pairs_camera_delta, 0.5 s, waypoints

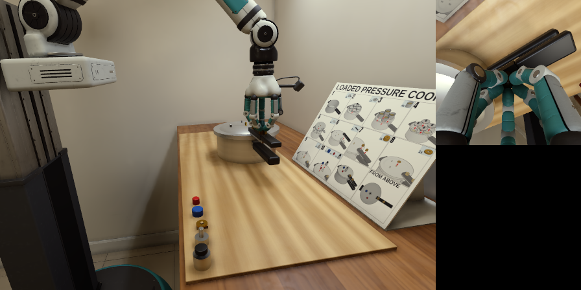R 135 -56 741, 5 95 30, -97 11 -19, 14, tips 0 -15 144, 14 -3 144, 8 12 144, -9 12 144, -15 -4 144. Base. Camera 328, -4 -95 -30

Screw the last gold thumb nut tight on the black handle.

position x=-1 y=+4 z=+1 rotation rx=-1.8 ry=-33.3 rz=-10.2 grip=+13 thumb thumb_x=+0 thumb_y=-7 thumb_z=+2 index index_x=+4 index_y=-2 index_z=+1 middle middle_x=+5 middle_y=+3 middle_z=+2 ring ring_x=-3 ring_y=+7 ring_z=+1 little little_x=-6 little_y=+1 little_z=+1 | base forward=+0 left=+0 turn_left=+0.0
